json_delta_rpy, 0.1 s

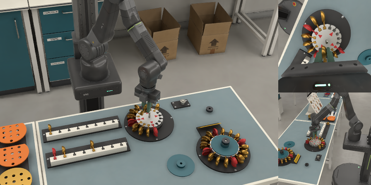R 475 169 97, 0 0 -100, 74 67 0, 14. Base. Camera 1700 -256 1313, -72 23 -65, 27 96 3

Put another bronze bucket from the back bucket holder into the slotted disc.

{"arm": {"position": {"x": -9.7, "y": 24.8, "z": -2.3}, "rotation": {"roll": 0.3, "pitch": 0.0, "yaw": -4.3}, "grip": 0.00}}
